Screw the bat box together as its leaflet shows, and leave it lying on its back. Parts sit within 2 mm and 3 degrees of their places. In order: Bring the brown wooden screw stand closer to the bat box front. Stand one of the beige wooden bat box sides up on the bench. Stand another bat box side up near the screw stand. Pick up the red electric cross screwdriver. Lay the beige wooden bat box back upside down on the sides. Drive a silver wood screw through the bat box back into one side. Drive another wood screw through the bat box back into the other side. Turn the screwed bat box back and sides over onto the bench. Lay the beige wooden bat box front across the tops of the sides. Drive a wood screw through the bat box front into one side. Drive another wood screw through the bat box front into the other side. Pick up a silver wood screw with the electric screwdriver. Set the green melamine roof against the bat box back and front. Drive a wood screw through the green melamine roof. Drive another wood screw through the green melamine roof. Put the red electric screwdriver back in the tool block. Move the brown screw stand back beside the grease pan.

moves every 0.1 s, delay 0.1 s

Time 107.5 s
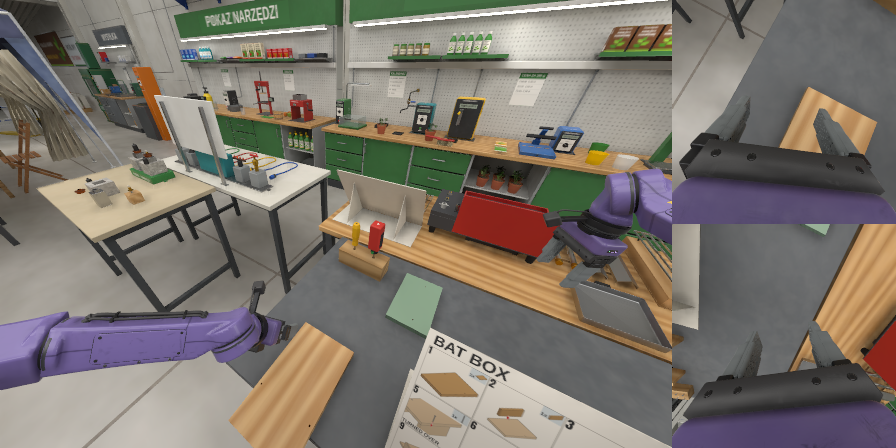C535 R631600344494600504502496600066e624552263 L460643334514582556597500476090e378567270 E500535

B500500588
B500500588
B500500588
B500500587
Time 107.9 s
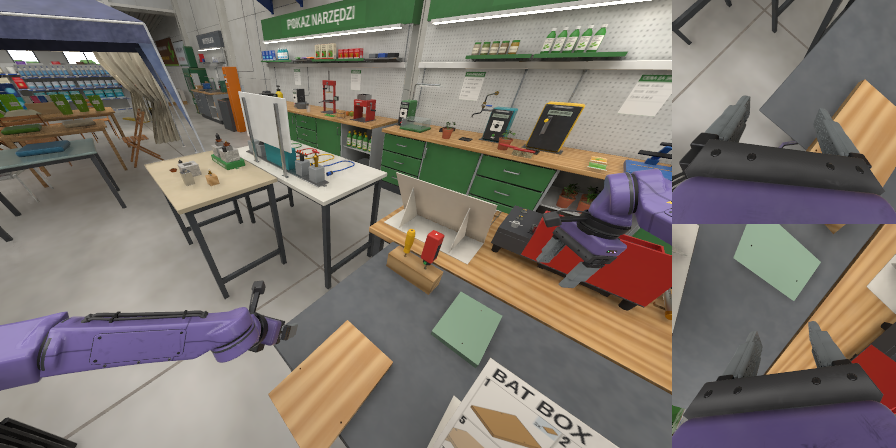C535 R631600344494600504502496600066e624552263 L460643334514582556597500476090e378567269 E500535

B500500584
B500500580
B500500574
B500500569
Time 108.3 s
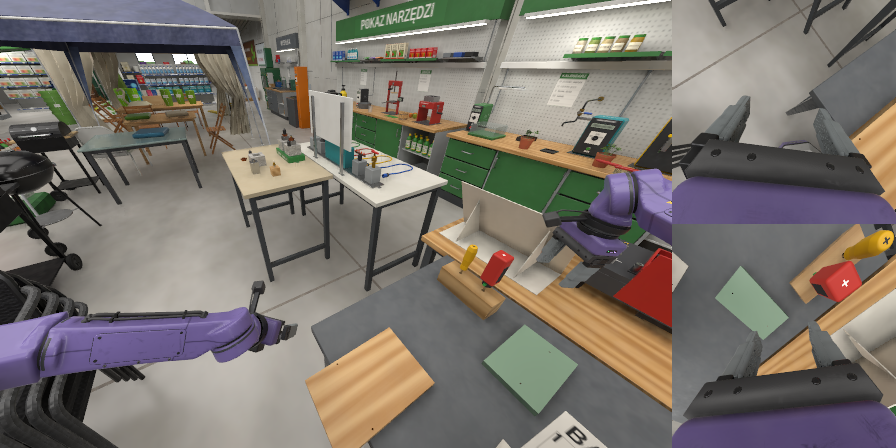C535 R631600344494600504502496600066e624552262 L460643334514582556597500476090e379567270 E500535

B500500562
B500500554
R501500499 B500500545
L501500500 B500500536
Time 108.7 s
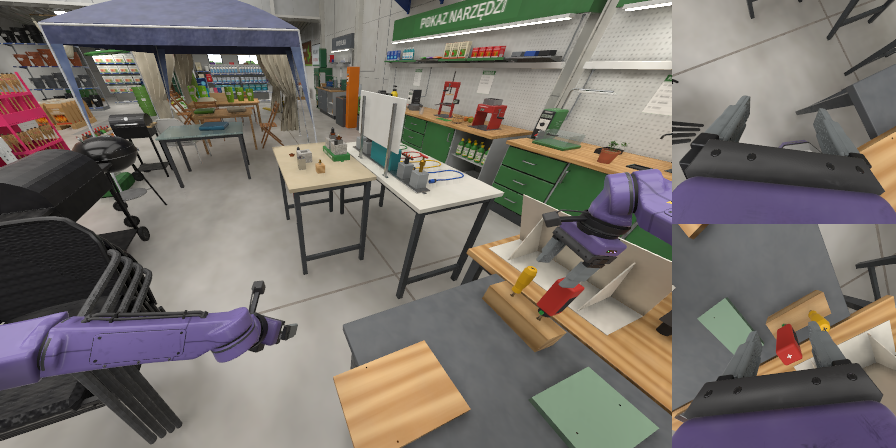C535 R631600344494600504502496600066e625552261 L460643334514582556597500476090e379567271 E500535

B500500527
R501500499 B500500516
R502500498 L502500500
hold
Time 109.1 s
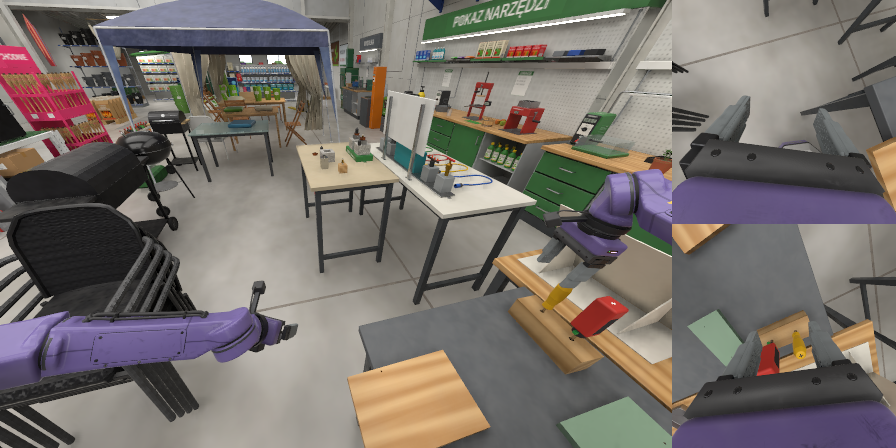C535 R631600344494600504502496600066e626552259 L460643334514582556597500476090e380567273 E500535

hold
hold
hold
R502501498501499500500
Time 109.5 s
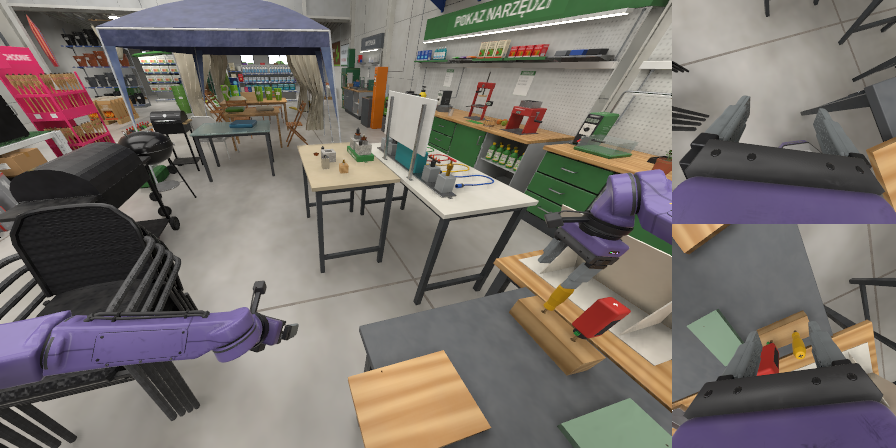C535 R631600344494600504502496600066e626553258 L460643335514582556597501476090e380567274 E500535

R513510489505497499500
R528517479508493499500
R542512475506489497500
R551500476501486495500
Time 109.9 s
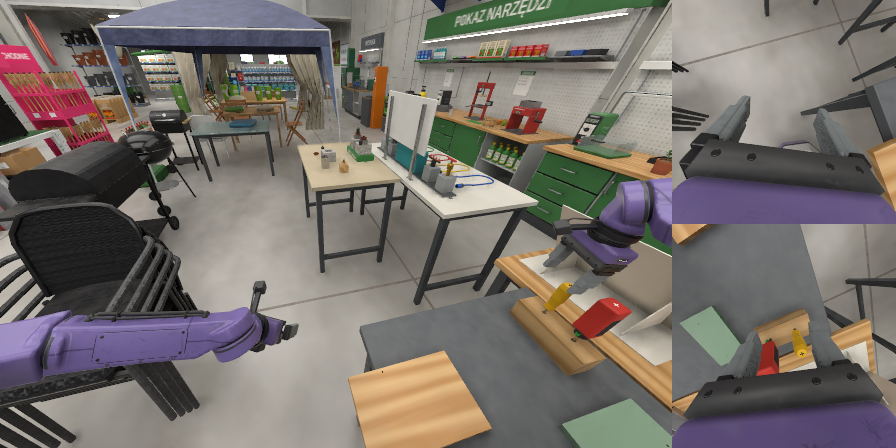C535 R637604339495599510497490599066e631560249 L460643334514582556597500476090e381567274 E500535

R551496477495487493500
R544500477491490492500
R532504481491494494500
R521503487494496496500
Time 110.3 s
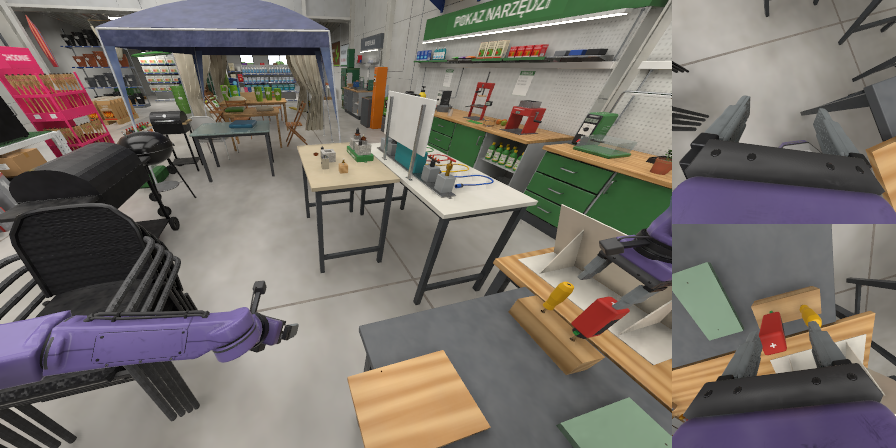C535 R654604331501600505482496598066e631559248 L460643334514582556597500476090e381567274 E500535

R511502493497498498500
hold
hold
hold
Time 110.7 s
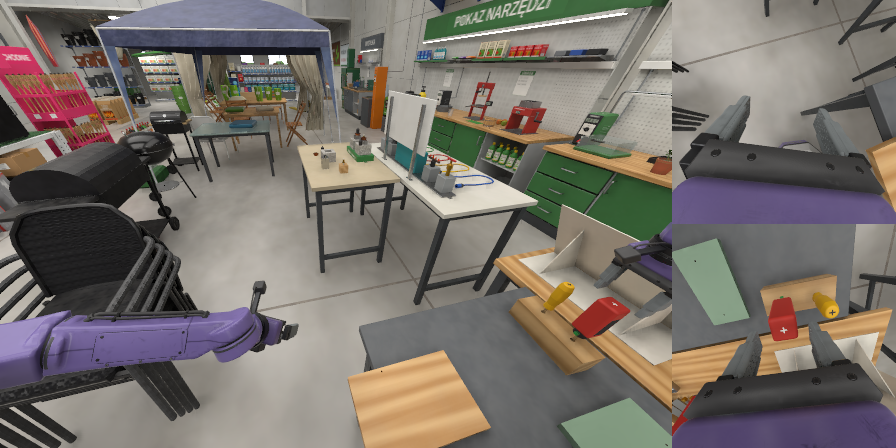C535 R658605329503600501479500598066e631559249 L460643335514582556597501476090e380567274 E500535

hold
hold
R501514500
R501529500500501499500
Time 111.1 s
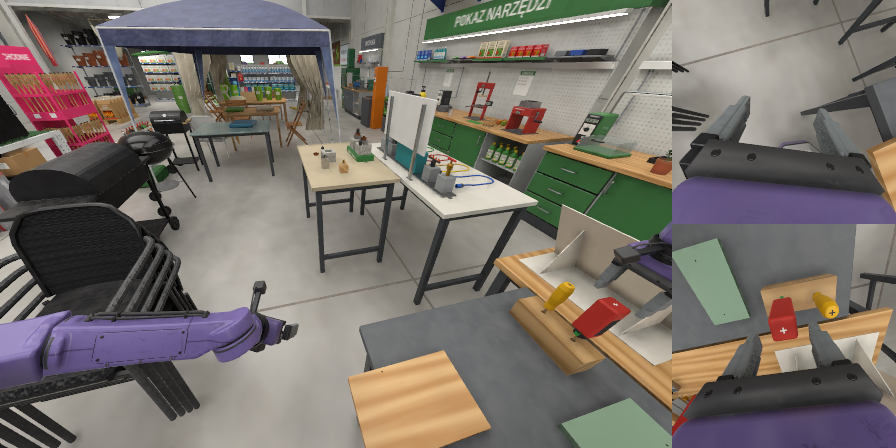C535 R658605329504600501479500598066e631559249 L460643335514582556597500476090e381567274 E500535

R501540500
R501540500
R500538500500500500500
R500535499
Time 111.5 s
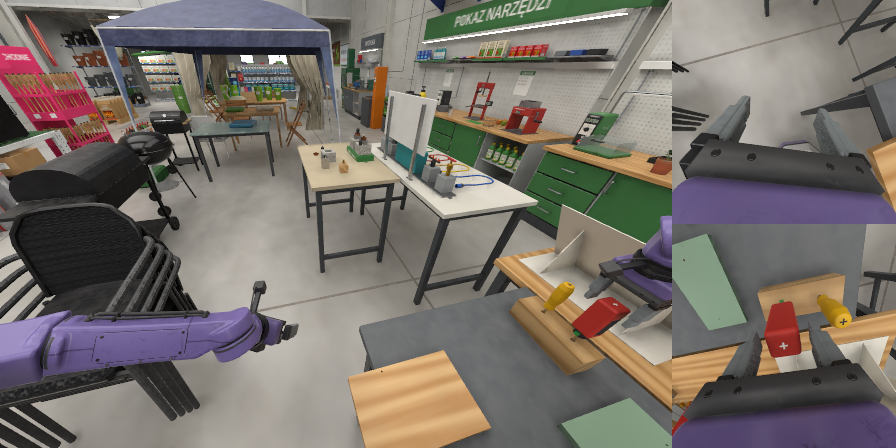C535 R658618329504600501480500598066e632565248 L460643334514582556597500476090e380567274 E500535

R499524499
R500512500
hold
hold
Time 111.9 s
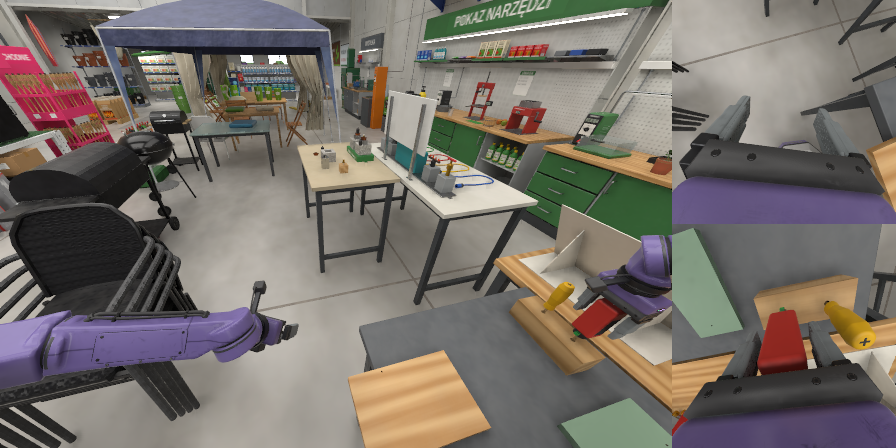C535 R658626329504600501480500598066e633567248 L460643335514582556597500476090e380567274 E500535

hold
R500499500500500500460
R500499500500500500460
R500500500500500500460
R500500500500500500490
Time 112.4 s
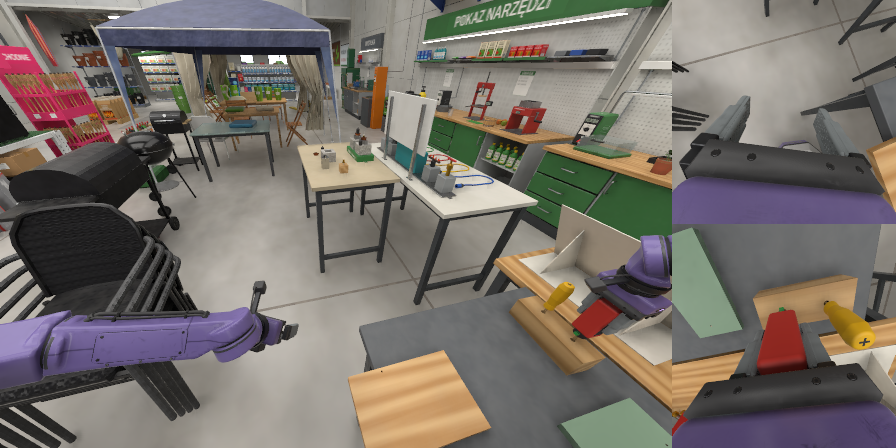C535 R658626329504600501480500598046e633567248 L460643335514582556597500476090e381567274 E500535

R500500500500500500490
R500500500500500500490
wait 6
R499500500
hold
hold
hold
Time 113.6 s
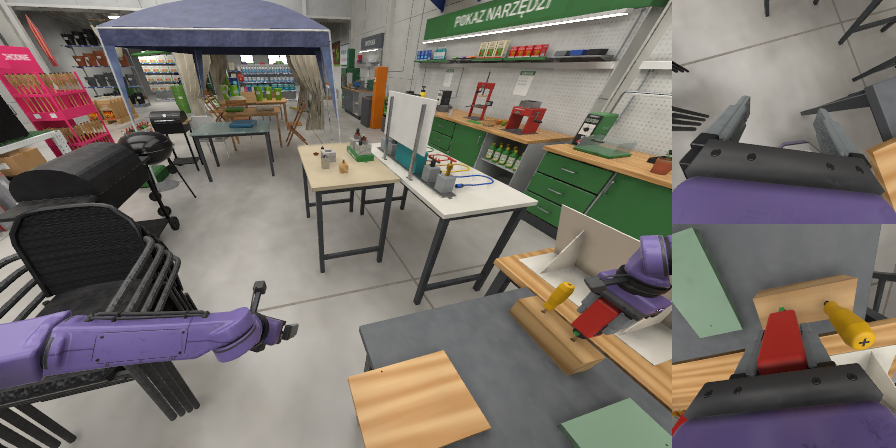C535 R658626329505600501480500598046e633566248 L460643335514582556597500476090e380567274 E500535

R500486500
R500472500
R500459501
R499456500
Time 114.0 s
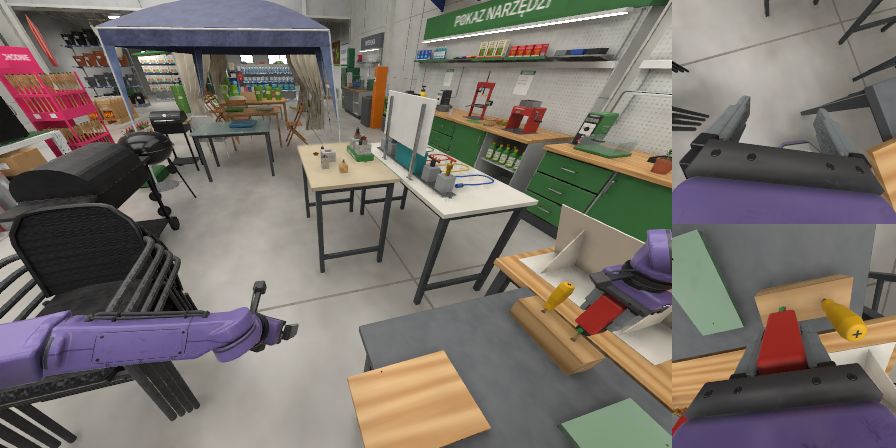C535 R658619329504600501480500598046e632564248 L460643334513582556597501476090e380567274 E500535

R498456500
R499459500
R500472500
R500486500
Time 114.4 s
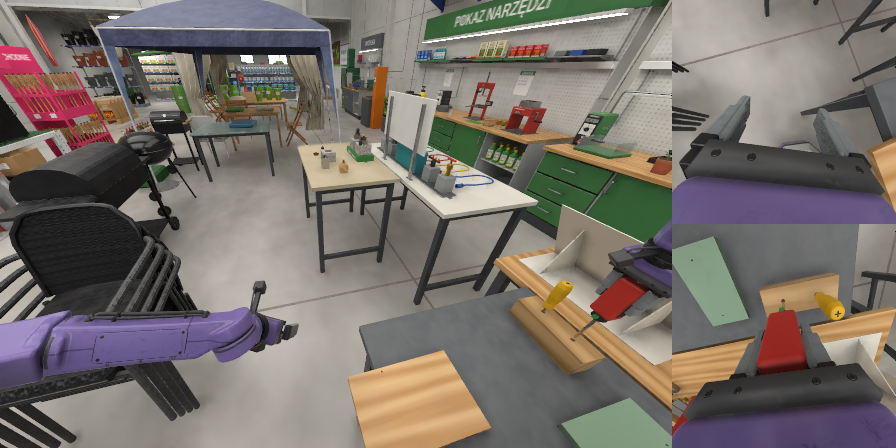C535 R658605329504600501480500598046e631559249 L460643334514582556597500476090e380567274 E500535

hold
hold
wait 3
R499498499
R499498499
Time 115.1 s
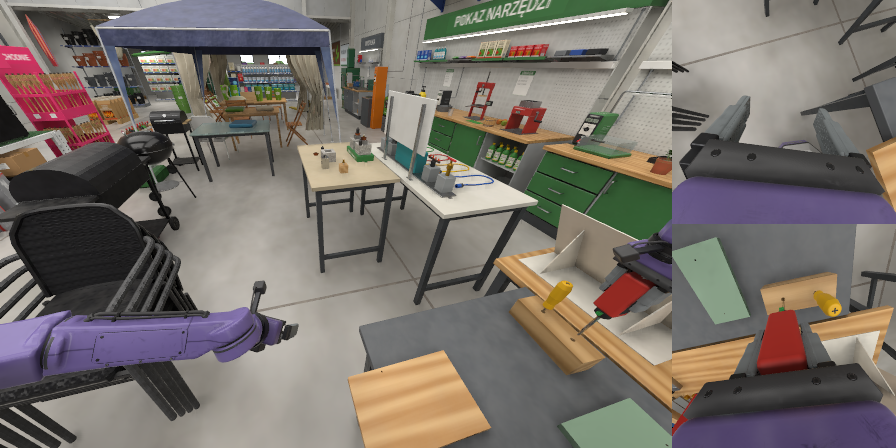C535 R658604329504600501480500598046e630558249 L460643334514582556597500476090e380567274 E500535

hold
hold
E500509
E500532
E500563
